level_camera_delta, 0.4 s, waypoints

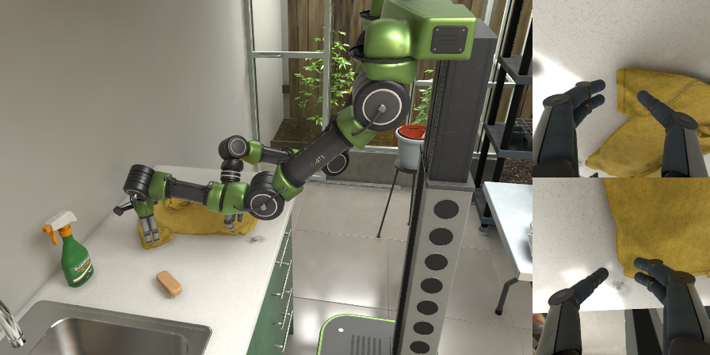R -138 796 1108, 1 100 0, 19 0 98, 35, tips 0 -27 146, 12 26 147, -12 26 147. L -395 799 1069, 0 100 0, -42 0 91, 44, tips 0 31 146, 12 -30 147, -12 -31 147. Base. Camera 994, -2 50 87, 100 5 0

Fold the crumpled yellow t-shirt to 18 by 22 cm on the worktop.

R502521498500500500500t500500500i500500500m500500500 L497516501500500500501t500500500i500500500m500500500 B500500500
